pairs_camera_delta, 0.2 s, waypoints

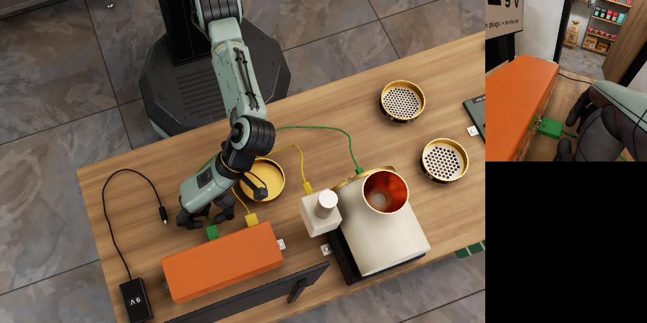R -74 138 1191, 9 63 77, -97 22 -6, 12, tips 22 34 129, 24 78 131, 8 53 88, -13 48 78. Base. Camera 1187, -2 -34 -94

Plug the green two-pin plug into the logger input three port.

position x=+0 y=+0 z=+0 rotation rx=+0.0 ry=+0.0 rz=+0.2 grip=-10 thumb thumb_x=+0 thumb_y=+9 thumb_z=+0 index index_x=+0 index_y=-5 index_z=+0 middle middle_x=+0 middle_y=+0 middle_z=+2 ring ring_x=+0 ring_y=+0 ring_z=+2 | base forward=+0 left=+0 turn_left=+0.0
